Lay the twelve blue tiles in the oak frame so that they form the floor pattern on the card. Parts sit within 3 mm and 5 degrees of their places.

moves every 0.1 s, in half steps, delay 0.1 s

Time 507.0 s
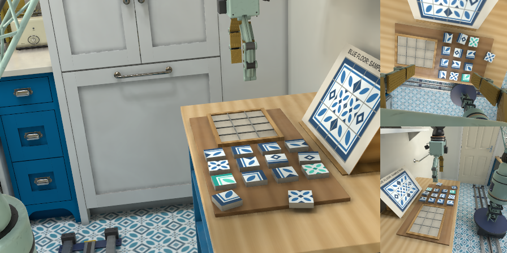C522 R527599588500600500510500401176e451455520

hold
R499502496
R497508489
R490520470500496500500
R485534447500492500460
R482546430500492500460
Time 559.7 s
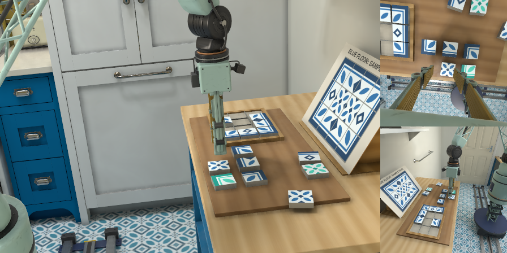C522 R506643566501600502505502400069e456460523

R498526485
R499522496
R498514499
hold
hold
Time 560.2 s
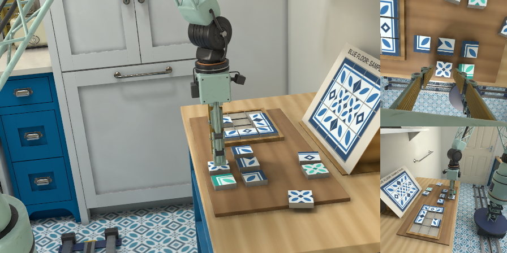C522 R505649563500600500505500400069e460463524

hold
hold
R500510500
R500518500
R500524500
R501524498
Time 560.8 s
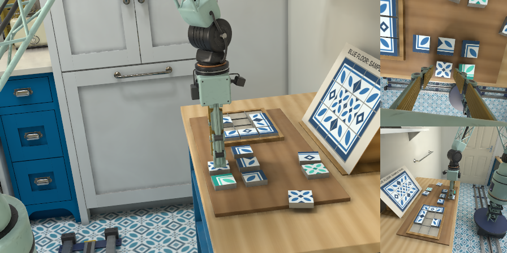C522 R505651563500600500505500400069e461464525

R500520500
R500514500
hold
hold
R500500500
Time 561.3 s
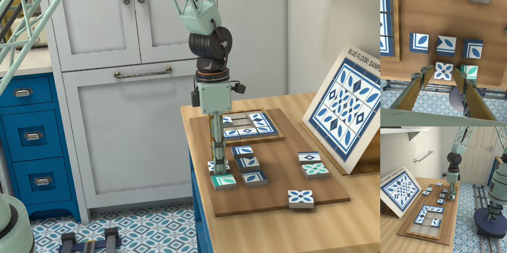C522 R505655563500600500505500400069e463467527

R500500500500502500484
hold
hold
hold
hold
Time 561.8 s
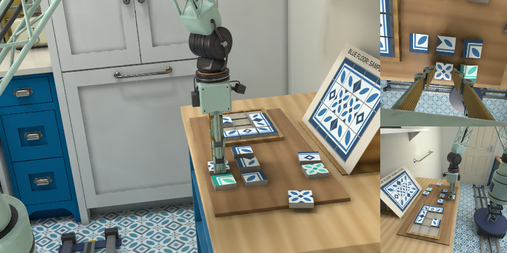C522 R505655563500600500504500400057e463467527

hold
R500494500
R500482500
R501466502
R503452509
R508448528499498502500
R515452555
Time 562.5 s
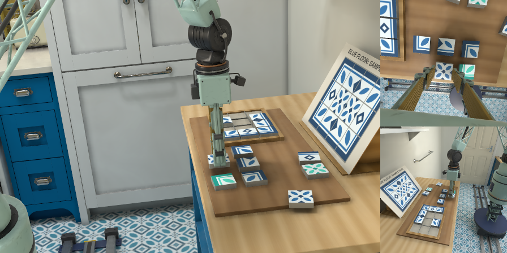C522 R506649564501600500504500400057e459463524

R523468578
R527486592500498500500
R529498597
R527500598
R527502598505498497500
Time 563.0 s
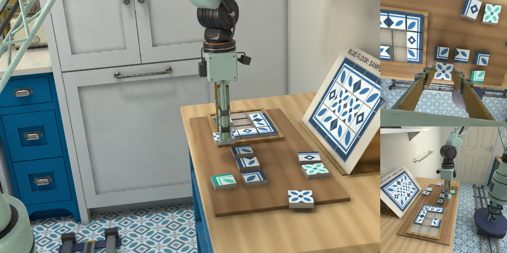C522 R512641584499600498506498400057e458467532

R527502596
R527500596
R527500596
R527502596504498499500
R527502596
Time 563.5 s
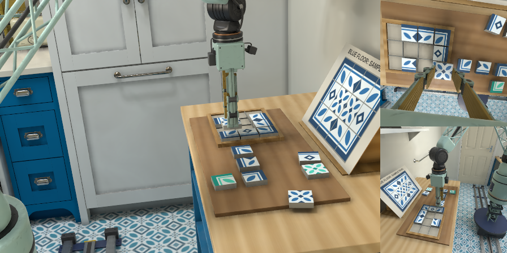C522 R519641611499600498507498400057e460479546

R527502596503498497500
R526502595
R526508587505498497500
R522514573
R517520555
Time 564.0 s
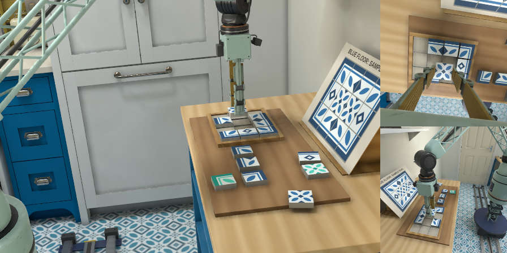C522 R527641637499600498509498400057e464496560

R509522534
R504522514
R503516503
R502510501
hold
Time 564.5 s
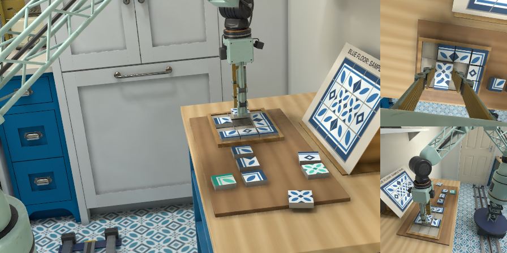C522 R529647645500600500509500400057e465504565

hold
hold
R500508500
R500518500
R500524500
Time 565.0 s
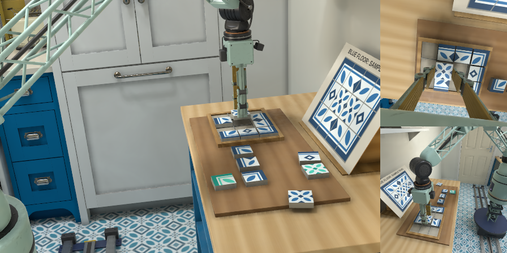C522 R529648645500600500509500400057e466504565

R500524500
R500518500
R501512498
hold
hold
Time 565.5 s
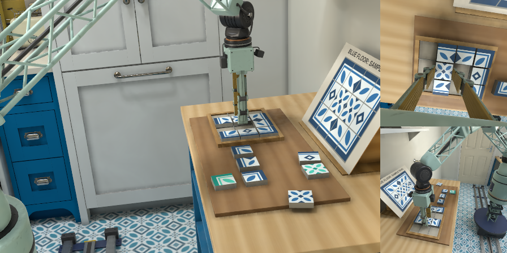C522 R529653645500600500509500400057e467507566

R500500500500498500500
hold
R499500502500500500500
R499502502500500500512
hold
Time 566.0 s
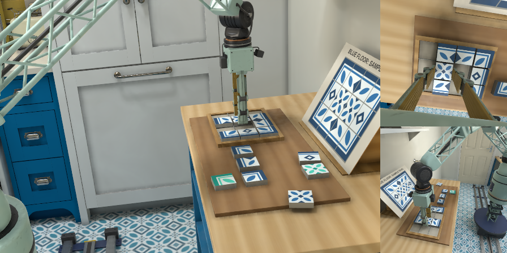C522 R529653645500600500510500400057e467507566

hold
hold
hold
hold
R500498500
R500488500
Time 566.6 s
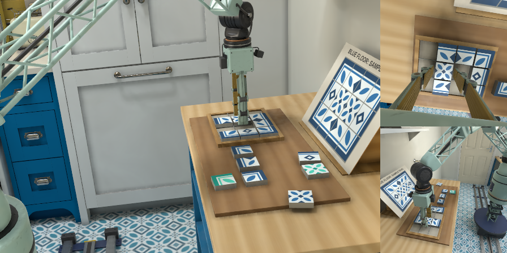C522 R529654645500600500510500400069e467507566

R501478498
R500464494500498500500
R500456487500494500500
R498456472500484500500
R499464454499472502500
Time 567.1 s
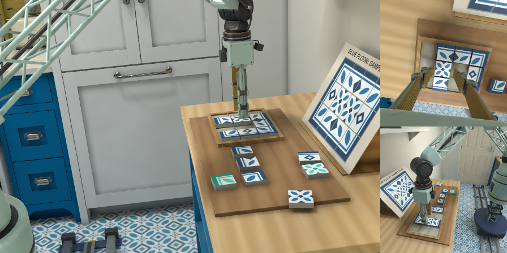C522 R529646644500600500512500401069e465502564

R499478441498466501500
R498490437498464501500
R495500434498464501500
R498500430498466501500
R497498432498466501500
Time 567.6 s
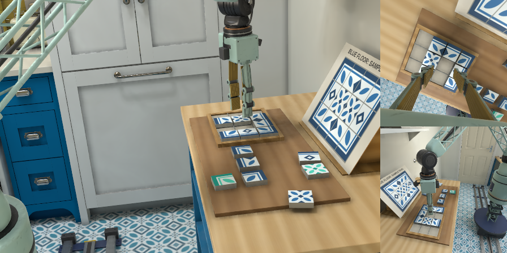C522 R529641628501600501542500409069e464490554

R499498435498464501500
R499500433498464501500
R497500432498464501500
R495500432498464501500
R497498432498466499500
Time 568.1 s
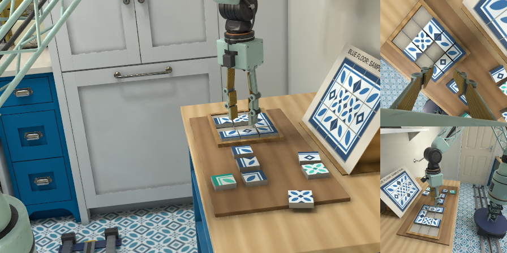C522 R528641609500600501571501429069e465481544

R497500432498466501500
R499500433498464501500
R499500433496464501500
R497498434496466501500
R497498434498466501500
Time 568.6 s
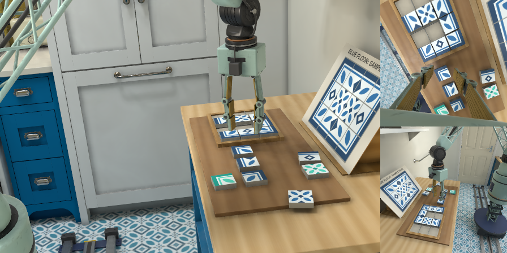C522 R527641591500600501591500458069e465473534

R497500432498464501500
R497502432498464499500
R498502437498466499500
R498510443498468501500
R499520454498470501500
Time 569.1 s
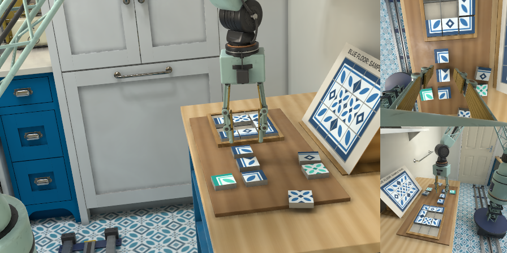C522 R527641572501600501600499491069e466467524

R499526470498480501500
R498526485498490499500
R499524496498496499500
R501518498498498499500
hold
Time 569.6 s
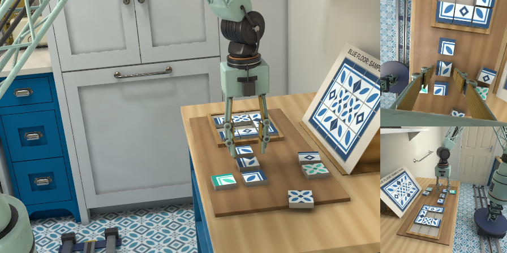C522 R526648565500600501600500508069e469469522

R500502500
hold
hold
R499508502
R499518502
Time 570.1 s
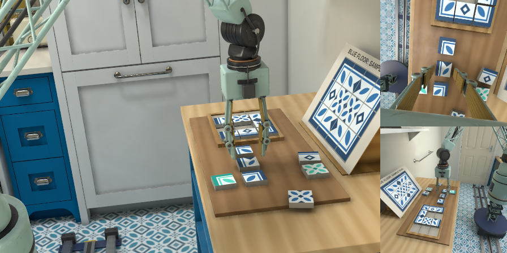C522 R526649565500600500600500509069e470469523

R500524500
R499524498
R500520500
R500514500
R500506500
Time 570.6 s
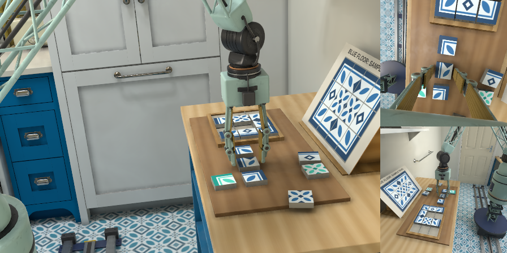C522 R526655565500600500600500509069e472473525

hold
hold
R498500499500500500484
hold
R500500500
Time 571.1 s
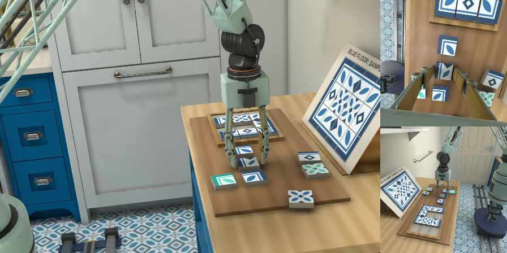C522 R526655565500600500600500509067e473473525

hold
hold
R500500500500500500495
R500492500
R500480500
R499466504
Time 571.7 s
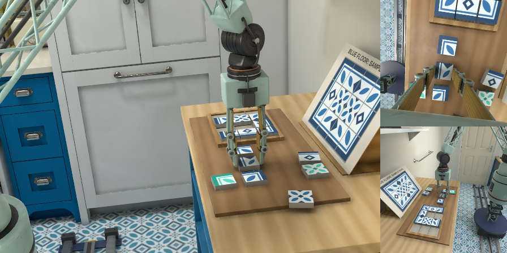C522 R526654565500600500600500509057e473473525

R499452510
R496448528
R490452555
R486468579
R484486593
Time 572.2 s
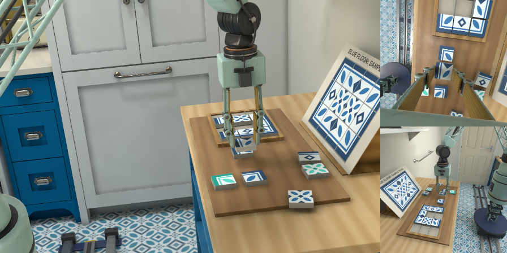C522 R525642574500600500600500508057e466467524

R483498599
R483502599
R483500599
R483500599
R483500599
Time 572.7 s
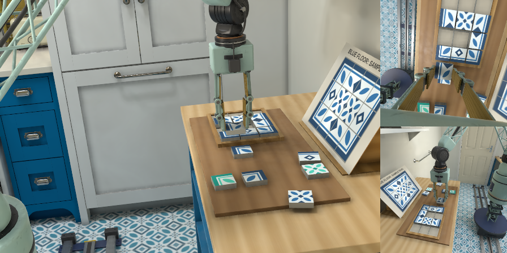C522 R520641601500600499600500508057e461474539

R483500597504498499500
R486506590
R486512575
R491518556
R494522534
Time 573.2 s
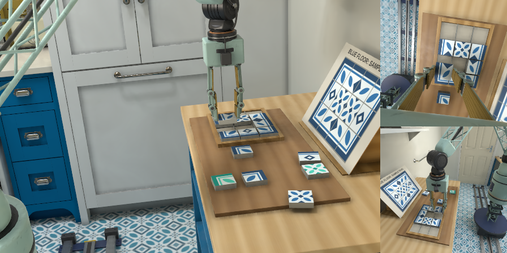C522 R516643625500600499600500509057e458484553

R498520514
R499516502502500501500
R501510498
hold
hold
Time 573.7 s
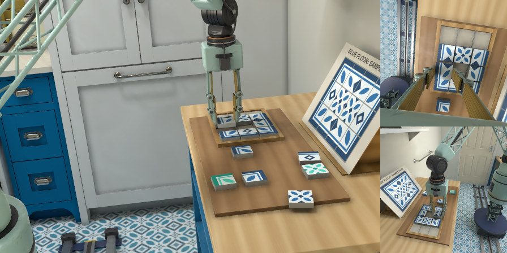C522 R515647628500600500600500509057e459488557

hold
hold
R500508500
R500518500
R500524500
R500522500
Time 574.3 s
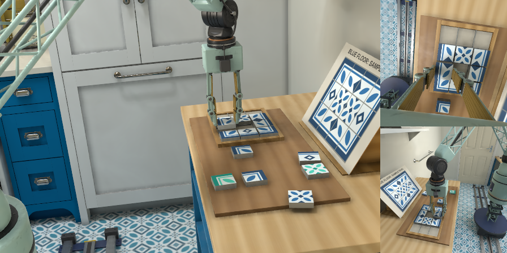C522 R515649628500600500600500509057e459489557

R500516500
R500512500
R500506500
hold
hold
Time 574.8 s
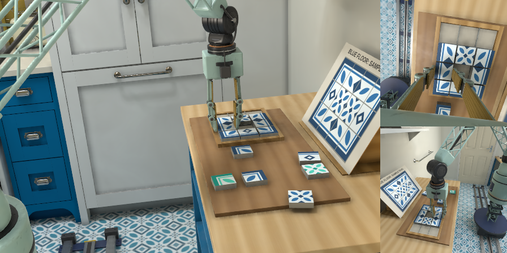C522 R515653628500600500600500509057e460491558

R500500500500500500512
hold
hold
hold
hold
hold
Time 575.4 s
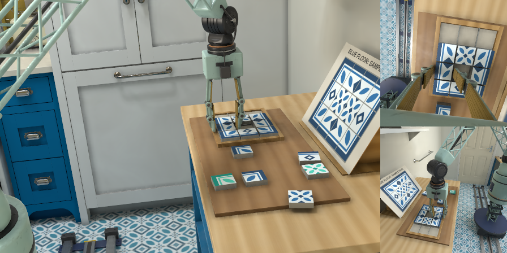C522 R515653628500600500600500509069e460491558

R500494500
R500484500
R501472496
R503460490
R507454471
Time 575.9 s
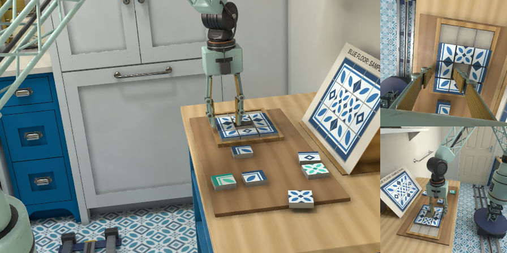C522 R515649627500600500600500509069e459489557

R511458443
R518472420
R521486408
R523496403
R521500402498502501500
